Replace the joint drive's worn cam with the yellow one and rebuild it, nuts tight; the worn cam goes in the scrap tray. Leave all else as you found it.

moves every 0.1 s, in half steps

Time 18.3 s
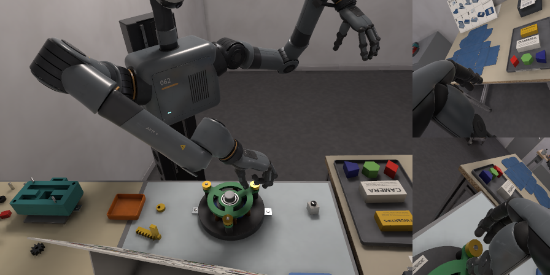C536 R518649394500600500599500517031t517523624i526570625m506570624r487540567e421551388 L609598486499600500446499584096t517513622i529394623m506393625r482393621e568625545

R499502501500490500500t500505500m500495500
R500502503500478500500t500505500i500496500m500495500
R499504501500464500500t500505500i500501500m500496500
R499504501499436501500t501514496i499493498m500495498r500500499
R500504503499410501500t502526490i499487496m500490495r500500497e522558471
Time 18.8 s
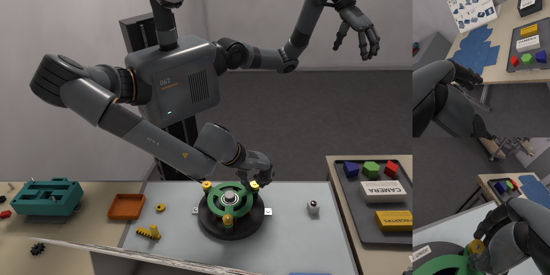C536 R517649395500600499589500545020t517529624i525566625m506564624r487540567e420559383 L609598486499600500446499584096t517513622i529394623m506393625r482393621e568625545

R501506504500398503500t503530487i499483495m500487494
R503506506500396503500t503526490i499485495m500489495r500500497
R501506507500394503500t503527490i499485495m500488495r500500497
R501506507499394501500t503526491i499486496m500489496r500500497
R501506507499394501500t503525491i499488496m500490496r500500497e593524518
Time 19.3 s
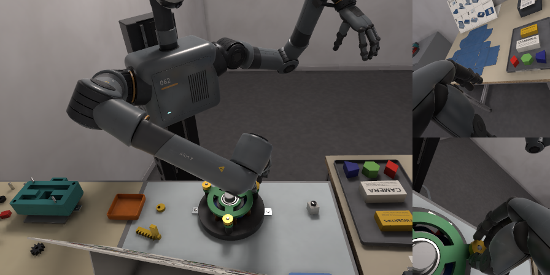C536 R517649394501600500513500599017t516529623i525563624m506562623r487540562e437570381 L609598486499600500446499584096t517513622i529394623m506393625r482393621e568625545

R501506507500394503500t503523492i499490497m500492497r500500497
R501506510497394503500t503520494i499491498m500494498
R501506510497394503500t503518494i499493498m500495498r500501498
R500506508497392503500t502517495m500497499e571496541
R500506508497394503500t501516495i500494498r500501499
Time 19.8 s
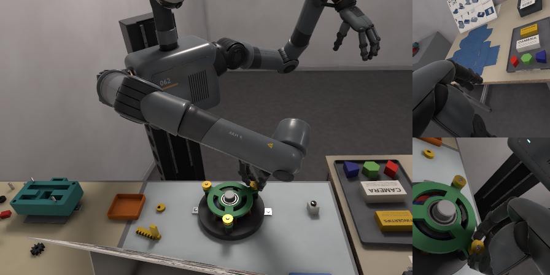C536 R517649394501600501425500566018t518527623i525563624m506561623r487541558e458573389 L609598486499600500446499584096t517513622i529394623m506393625r482393621e568625545

R500506508496394501500t500519495i499493498r500501499
R501506510496392501500t501522494i499491498m500496499r500501499
R500506508497394503500t501525492i499489497m500494498r500501499
R500506508497394503500r500501499e507458526
R500506508499394501500t500522493m500494498
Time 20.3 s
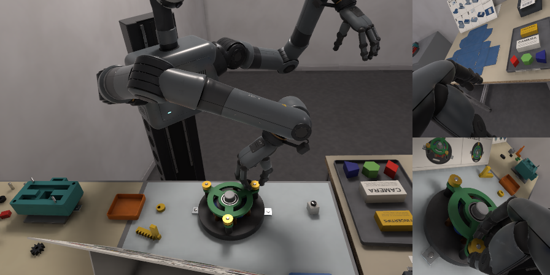C536 R517649394500600500403500474017t519529623i525565625m506562623r486543557e464565397 L609599486499600500446499584096t517513622i529394623m506393625r482393621e568625545

R500506508499394501500t500519494i499489497m500495498
R498506507499392501500t499517494
R500506506500392500500t499516495e462452503
R500506506500392500500t499515495i499487496
R498506507499394499500t500516495m500492497
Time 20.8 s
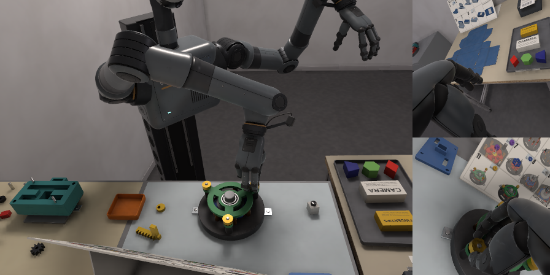C536 R517649394500600500468500405018t517531623i525566625m506564624r486543556e455552398 L609599486499600500446499584096t517513622i529394623m506393625r482393621e568625545

R500506506500394500500i499486496
R501504507500392500500t501518494m500491497
R501504507500394500500t502518494i499486496m500490497e419488477
R500504506500394500500
R500504506501400499500
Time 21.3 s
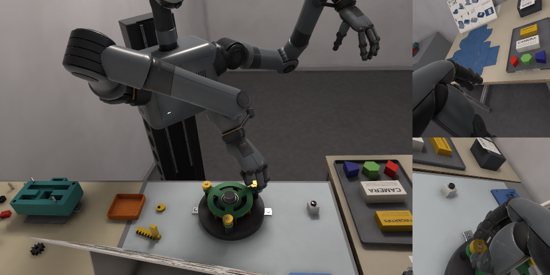C536 R517650394499600499561500421017t515531623i525565625m506564624r486543556e434548391 L608598486499600500446499584096t517513622i529394623m506393625r482393621e568625545

R498504507501406499500t504517494i499488496e433510480
R501504507501434499500
R501504507501470499500e486500499
hold
Rt504520494
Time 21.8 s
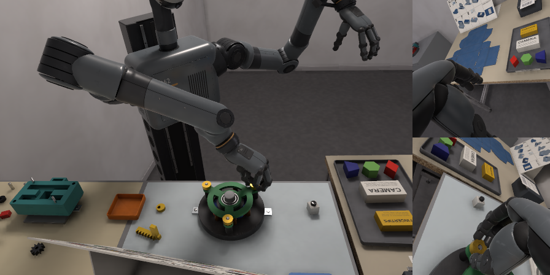C536 R517650394500600499590500457018t515530623i525564624m506563624r486543556e425550389 L609598486499600500446499584096t517513622i529394623m506393625r482393621e568625545

Rt504518495i499490497m500492497
Rt502508498i500495499m500496499
Rt500499500i500501500m500501500
R500504508501504499500t500499500
R500504508501508499500t500499500i500502500m500502500
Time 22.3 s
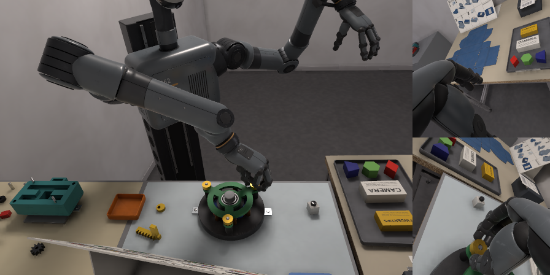C536 R517650394500600499590499456021t515528623i525566624m506565625r486543556e425550389 L609598486499600500446499584096t517513622i529394623m506393625r482393621e568625545

R501502507503518500500t500498500i500502500m500502500
R501500507503530500500t500496500i500504500m500503500
R500502506503556500500t501494500i501505500m500507500r500498504
R500502506503584500500i500505500m500507499r500499505e568484524
R501500504500600500500m500506499r500499505
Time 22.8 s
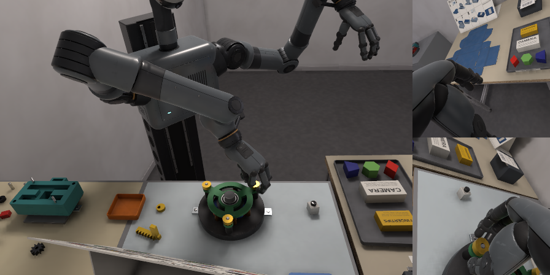C536 R517650395500600501564501423033t516522623i526571624m506573624r487541559e434548392 L609598486499600500446499584096t517513622i529394623m506393625r482393621e568625545

R503500503500606500500m500501500r500499506
R501502501500606500500t501499501r500499505e585510530
R500502500500606500500r500499504
R500500500501608499500m500499500
R500500503501606499500
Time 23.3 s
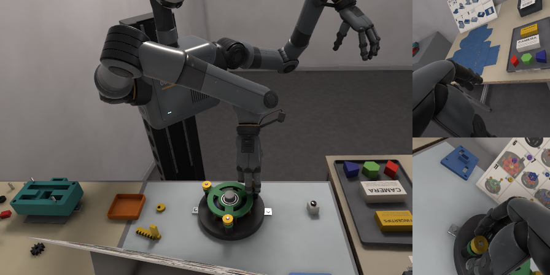C536 R517650395501600500472500404036t517521624i526573624m506574624r487540566e455551398 L609598486499600500446499584096t517513622i529394623m506393625r482393621e568625545

R499502501501606501500e552540509
R500502500501604501500
R501500499501606499500
R499502499501606499500
R497502497501604499500
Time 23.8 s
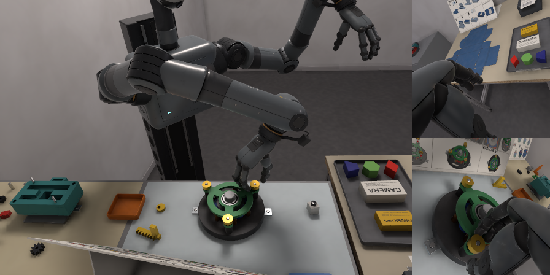C536 R517650395500600500404500472036t517521624i526573624m506573624r487540566e464564398 L609599486499600500446499584096t517513622i529394623m506393625r482393621e568625545

R499502499501604499500e498538480
R499500499501604499500
R500500497501604499500
R500500497501604499500
R497500497503604497500e446506463
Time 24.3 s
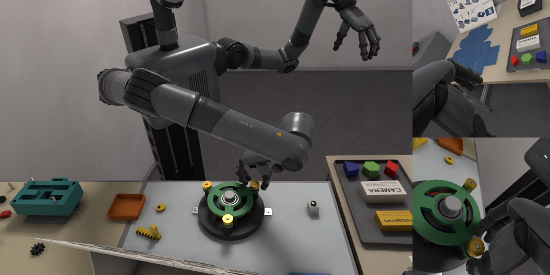C536 R518650395500600499423500564036t517521624i526573624m506573624r487540566e459572390 L609599486499600500446499584096t517513622i529394623m506393625r482393621e568625545

R497500497503604497500
R499500499501604499500
R499500499501606499500
R499500499502606496500e409476475
R499498499502604496500
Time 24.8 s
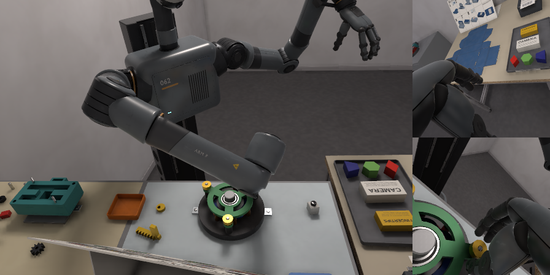C536 R517650395499600500510500599036t517521624i526573624m506573624r487540566e440569382 L609599486499600500446499584096t517513622i529394623m506393625r482393621e568625545

R497498500500604497500
R497498500500604497500
R499498501502606496500
R500498503499604496500
R500498503499602496500
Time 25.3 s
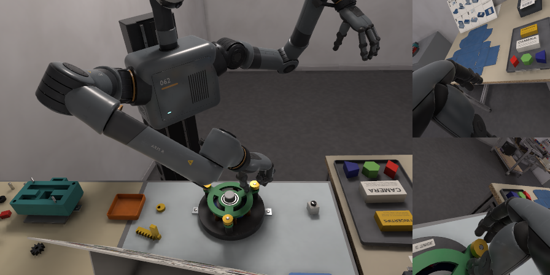C536 R517650395499600500588501547036t517521624i526573624m506573624r487540566e422558383 L609598486499600500446499584096t517513622i529394623m506393625r482393621e568625545

R500498503499572496500
R500498503497532497500
hold
hold
R499500499500498500500
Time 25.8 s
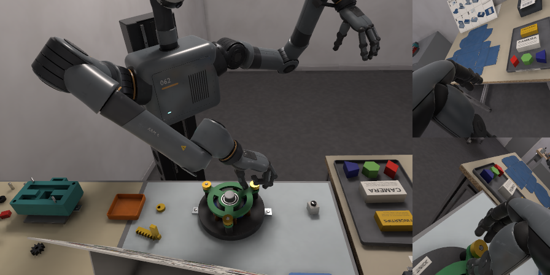C536 R517650395500600500599500515036t517521624i526573624m506573624r487540566e422550388 L609599486499600500446499584096t517513622i529394623m506393625r482393621e568625545

R499498501
Rt500505500i500497500m500497500
Rt500506500i499491500m500491500
R499498499500498500500i499491500m500490500
R499498499500494500500t500505500i500496500m500495500
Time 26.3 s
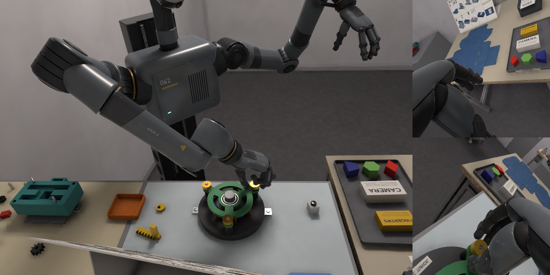C536 R517650395500600500599500516023t517526624i525566625m506566625r487540566e422550388 L609598486499600500446499584096t517513622i529394623m506393625r482393621e568625545

R497498500500488500500t500504500i500497500m500499500
R499500501500476500500t501509497i500496499m500496498
R500500500500458500500t502522492i499488496m500488495r500500497
R500500500499430501500t503530488i499484494m500484493e505550473
R500500500499406501500t502521493i499489497m500489496r500500497
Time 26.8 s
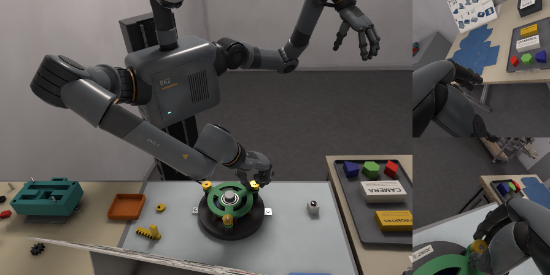C536 R517650395500600499588500548018t517530623i525564624m506564624r487540564e421558383 L609598486499600500446499584096t517513622i529394623m506393625r482393621e568625545

R501500501499396501500i499489497r500500497
R501500501499396501500t502523491i499489496m500488495r500500497
R501500504500396503500i499489496m500489495r500500497e585532500
R503500506500394503500t502521493i499490497m500490496r500500497
R503500506499394501500t502521493i499492497
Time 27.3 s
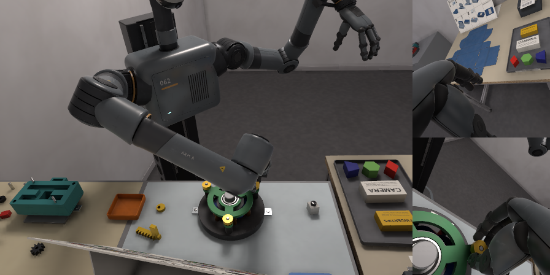C536 R517650395501600500509500600018t517528623i525563624m506563624r487540560e439570381 L609598486499600500446499584096t517513622i529394623m506393625r482393621e568625545

R503500506499394501500m500491497r500501498
R502500509497394503500t501521493m500492497e586510534
R502500509497394503500i499492498r500501499e578500540
R501500510496394501500e565492541
R501500510496392501500m500493497r500501499e552486539
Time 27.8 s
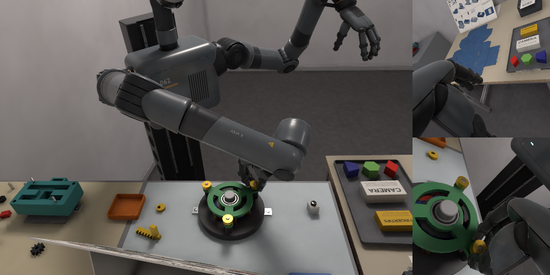C536 R517650394501600500423501563018t518528623i525563624m506562623r487541558e458572390 L609599485499600501446499584096t517513622i529394623m506393625r482393621e568625545

R501500510497392503500e541478538
R501500513497394503500t500520494i499492498m500494498r500501499e527468535
R501500513499394501500t499519494e513460529
R500500511499392501500m500495498
R498500513497394500500t498518494
